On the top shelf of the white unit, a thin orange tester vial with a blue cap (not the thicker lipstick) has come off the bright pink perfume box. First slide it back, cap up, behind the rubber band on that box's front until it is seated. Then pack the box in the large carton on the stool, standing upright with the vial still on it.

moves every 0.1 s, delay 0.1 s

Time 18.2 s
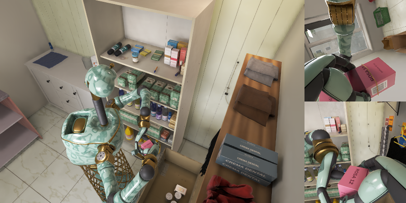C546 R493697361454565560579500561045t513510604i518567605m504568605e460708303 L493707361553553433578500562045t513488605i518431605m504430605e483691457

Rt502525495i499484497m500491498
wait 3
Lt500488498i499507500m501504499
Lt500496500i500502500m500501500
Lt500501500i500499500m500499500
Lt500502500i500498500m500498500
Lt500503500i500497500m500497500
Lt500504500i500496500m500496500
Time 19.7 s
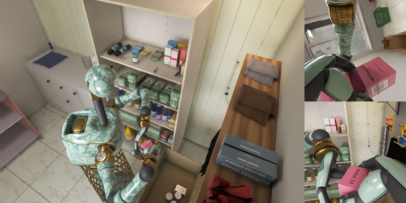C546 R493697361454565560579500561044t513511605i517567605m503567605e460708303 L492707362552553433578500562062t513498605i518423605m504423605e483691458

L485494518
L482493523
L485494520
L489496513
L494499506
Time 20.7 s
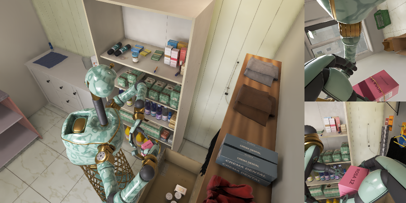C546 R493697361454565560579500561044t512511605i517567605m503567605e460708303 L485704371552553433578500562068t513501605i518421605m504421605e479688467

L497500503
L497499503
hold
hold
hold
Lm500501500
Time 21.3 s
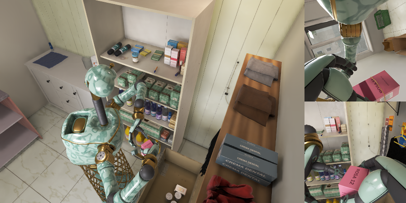C546 R493697361454565560579500561044t512511605i517567605m503567605e460708303 L485703372553553433578500562068t513501605i518421605m504421605e478688467

Lt499502500i498497500m500512498
Lt500505499i497493499m500533484
Lt500508499i496492499m501538469
Lt500507499i496494499m501527464
Lt500505499m501512475
Lm501504489
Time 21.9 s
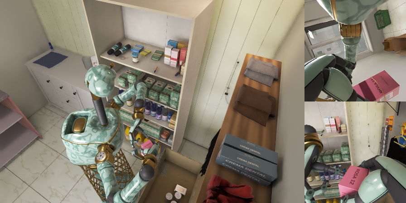C546 R493697361454565560579500561044t512511605i517567605m503567605e460708303 L485703372553553433578500562061t513509604i513411604m505461572e478688467

Lm500502494
Li500499500
L499501504501500499500t500492501i500507500m500500497
L501502510503500498500t500489498i500512496
L504502520507500496500t500489495i500513491
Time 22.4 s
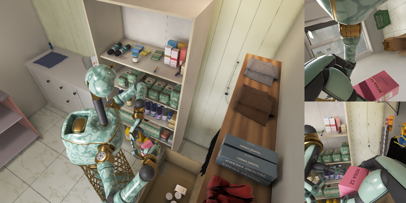C546 R493697361454565560579500561044t512511605i517567605m503567605e460708303 L485704373553553434578499562054t513506604i513416605m505464563e478689468

L507504531511501494500t500488488i500512487
L510505539515501492500t500490488i501510490
L512506545518501491500t500489491i501510495
L512506549519502490500t501489496i501510499
L512506549519503490500t501490499i500505500
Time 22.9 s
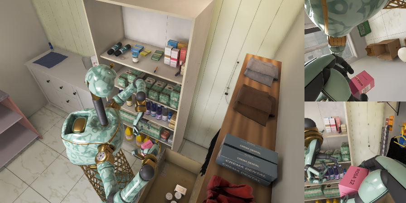C546 R493697361454565560579500561044t512511605i517567605m503567605e460708303 L491707393560561448578472556026t513488591i514436591m505463563e473690478

L512506549519503491500t500496500i500505500
L512505550519502491500t500499500
L512505550520502491500i500502500
L511504550520503491500t500499500e493504509
L510503551520503491500t500500499i500501500
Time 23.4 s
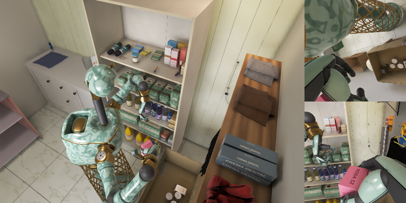C546 R493697361454565560579500561044t512511605i517567605m503567605e460708303 L498710421568565467573442536017t514482591i514442591m505463562e467691485

L510502551520503492500t500497499i500504499m500500499
L509501551520503493500t500499500i500501500m500500499
Rt503525495 L508501551521503493500t501495499i501504499m500500499e487499509
L507499551521502493500t501499500i500498500m500500501e482495509
L506498551521502495500m500500501e481494508
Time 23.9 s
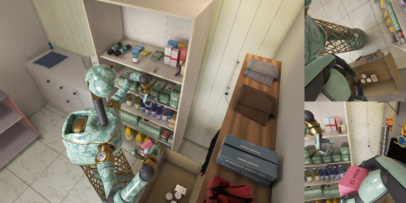C546 R493697361454565560579500561044t512511605i517567605m503567605e460708303 L504710449575564486565424506012t514479590i515445591m505463561e459691491

L504496552522502496500t500501501e482494506
L503495552522501497500e483494504
L502493550522501500500e486493501
L500491549523500503500e491493499
L499489547524499506500e493488495
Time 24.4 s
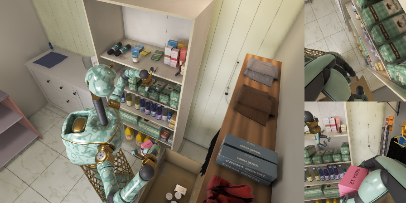C546 R493697361454565560579500561044t512511605i517567605m503567605e460708303 L506708478577563509563427472014t514479591i514442591m505463562e450688494

L498488544524497509500e493482490
L496487541524495511500e496479486
L495486537523494513500e501480483
L494486534521493515500e506481479
L494486531520491517500e511483477
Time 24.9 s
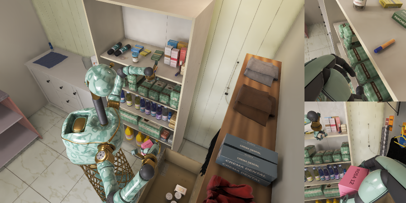C546 R493697361454565560579500561044t512511605i517567605m503567605e460708303 L504701501561568541578459452014t514479591i514442591m505463562e448678486

L494486527518491516500e515487479
L494488524516492515500e515491482
L495491519514494512500e514494484
L496494513510496508500e511497488
L497496507505498504500e508499493
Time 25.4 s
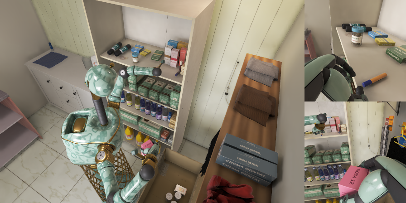C546 R493697361454565560579500561044t512511605i517567605m503567605e460708303 L502695515534565568591497458014t514479591i514442591m505463562e454674478

L497498503
hold
hold
hold
hold
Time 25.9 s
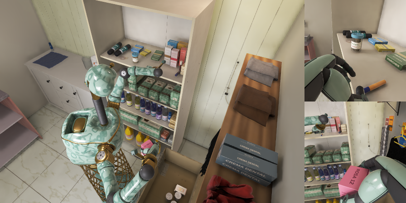C546 R493697361454565560579500561044t512511605i517567605m503567605e460708303 L501694516532564570591500459014t514479591i514442591m505463562e454674477

hold
L499501499
hold
L499501499
hold
hold
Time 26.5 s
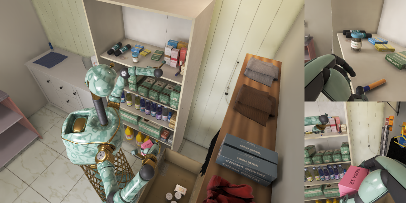C546 R493697361454565560579500561044t512511605i517567605m503567605e460708303 L501695516532564570591500459014t514479591i514442591m505463562e455674477

L498502503
L499504505e505500497
L501507507e506500494
L502509509e507501495
L502510509e507501496
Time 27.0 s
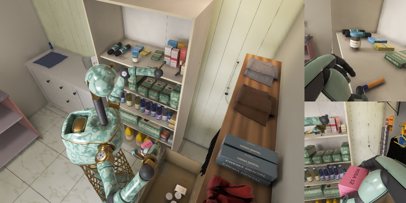C546 R493697361454565560579500561044t512511605i517567605m503567605e460708303 L502697518532564570591500459014t514479591i514442591m505463562e455673476

L501511508e507500496
L500510506e506501497
L499507503e505501497
L498505501
hold
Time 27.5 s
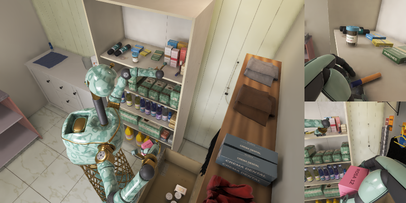C546 R493697361454565560579500561044t512511605i517567605m503567605e460708303 L504702521531564570591500459014t514479591i514442591m505463562e456673475

L498502501
Lt500495500i500504501
hold
Li500505501
Li501505500
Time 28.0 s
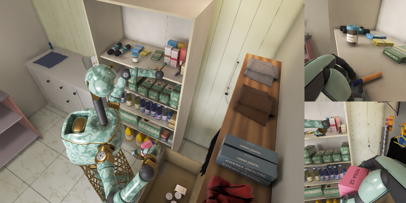C546 R493696361454565560579500561044t512511605i517567605m503567605e460708303 L503702521532564570591500459009t515475591i515445592m505463562e457673475

Li501505500
Lt500499500i501505500
Lt499498500i500505500
L499501501t499498500i500505500
Lt499497500i500505500
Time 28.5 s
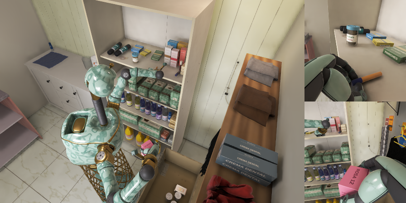C546 R493697361454565560579500561044t512511605i517567605m503567605e461708303 L503702521532564570591500459003t515473591i516452592m505463563e457673475

Lt500500499i500502499
Lt500495497i501505496m500500498
Lt501491495i502509494m500500497
Lt501490495i502509494
Lt501490496i501510495m500500497
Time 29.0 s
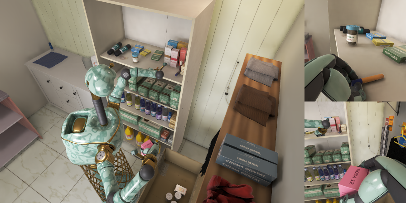C546 R493697361454565560579500561044t512511605i517567605m503567605e460708303 L503702521532564570591500459001t515472590i516454591m505463561e457673475

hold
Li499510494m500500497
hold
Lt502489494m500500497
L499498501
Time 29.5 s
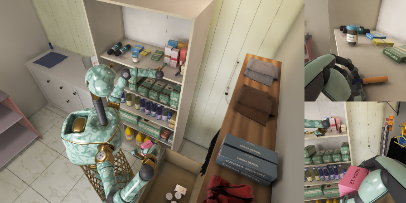C546 R493697361454565560579500561044t512511605i517567605m503567605e460708303 L503702521532564570591500459000t515471590i518454592m505463557e457673475

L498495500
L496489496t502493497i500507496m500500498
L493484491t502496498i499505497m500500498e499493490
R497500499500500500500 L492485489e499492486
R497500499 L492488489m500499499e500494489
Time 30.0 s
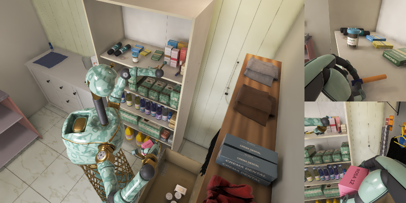C546 R493696362454565560579500561044t512511605i517567605m503567605e460708303 L502697519532564570591500459001t515472590i517454592m505463554e455670471

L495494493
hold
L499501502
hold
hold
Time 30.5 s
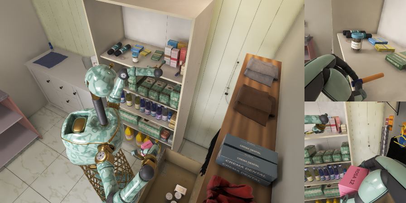C546 R493697361454565560579500561044t512511605i517567605m503567605e460708303 L501694516532564570591500459001t516472590i516454592m505462553e454669470

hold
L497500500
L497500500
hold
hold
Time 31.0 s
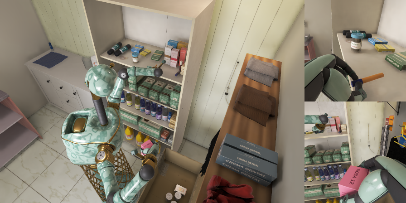C546 R493697361454565560579500561044t512511605i517567605m503567605e460708303 L501694516532564570591500459001t516472590i516454592m505462553e454669470

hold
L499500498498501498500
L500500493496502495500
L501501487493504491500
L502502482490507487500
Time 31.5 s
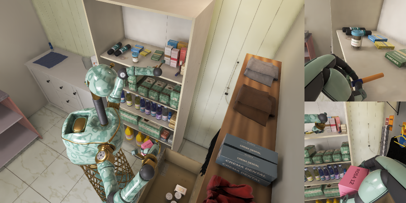C546 R493697361454565560579500561044t512511605i517567605m503567605e460708303 L502694513539566565589490456001t516472590i516454592m505462553e451668471

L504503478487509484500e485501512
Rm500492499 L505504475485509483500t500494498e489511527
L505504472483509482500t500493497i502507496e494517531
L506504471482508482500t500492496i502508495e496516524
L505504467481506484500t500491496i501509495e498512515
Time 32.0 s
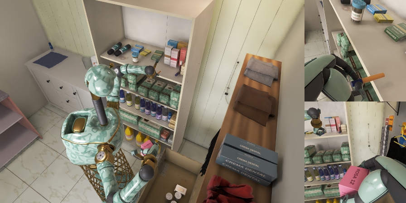C546 R493697361454565560579500561044t512511605i517567605m503567606e460708303 L507696497569562537571449451001t516472590i517454592m505462553e444674483

L504504461480505486500t501490495i500510493e500508509
L503504457479504489500
L502504454478503492500e505502501
L500503452479501495500e510501499
L499503451480500498500e514500496
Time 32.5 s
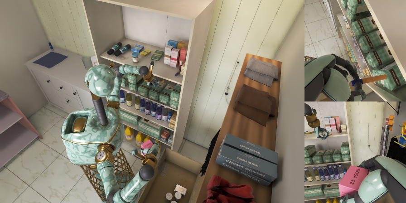C546 R493697361454565560579500561044t512511605i517567605m503567606e460708303 L509697472583555510556421473001t515472590i518454592m505462553e445676485

L497502451480499501500e516498492
L495501451480498504500
L493501451481497506500
L492500450482497508500e518496484
L491499450483497509500e521498483
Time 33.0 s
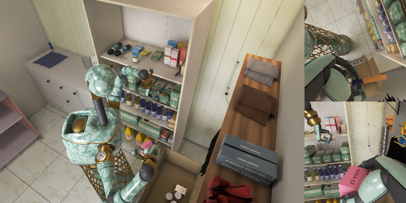C546 R493697361454565560579500561044t512511605i517567605m503567606e460708303 L507698443578562493562422505001t515472590i518454592m505462553e452673479

L490499451483496510500e521499483
L489498452483496510500e520500483
L488498452483496510500e520502482
L487497453484496511500e519502481
L486497453484496512500e519503481
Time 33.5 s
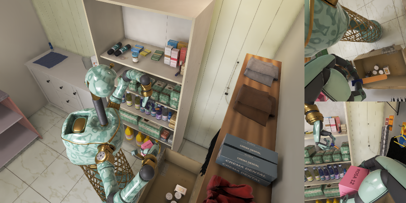C546 R493697361454565560579500561044t512511605i517567605m503567606e460708303 L501696415567571479574440532001t515472590i518454592m505462553e461673469

L486497453484495512500e520505481
L486497453485495512500e522509480
L486497454485496511500e521510479
L486497455485496511500e519510479
L485496455485496512500t502489495e518511478
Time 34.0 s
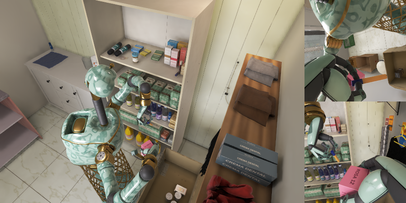C546 R493697361454565560579500561044t512511605i517567605m503567606e460708303 L494694388553576463580469552001t515472590i518454592m505462553e471676459

L486497456486496512500e516510477
L488499461488496510500e511508478
L491502466490497508500
L495505475492498506500
L498507484495499504500
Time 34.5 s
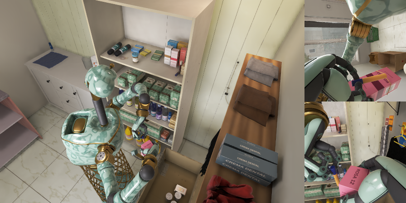C546 R493697361454565560579500561044t512511605i517567605m503567606e460708303 L488694367543576451579495561001t516471590i518454592m505462553e476680449

L500506492t503491496i500509494
L501504498t502495497i499506496m500500499
Lt501496498i499505497
L498501501i501504498
L498501501
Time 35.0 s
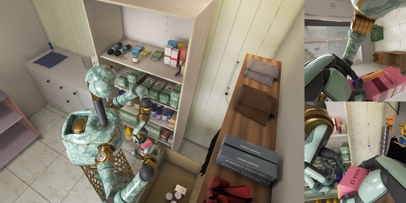C546 R493697361454565560579500561044t512511605i517567605m503567606e460708303 L489696365542576450579497561001t517472590i516454592m505462552e477681448

hold
hold
hold
hold
L499500503
hold
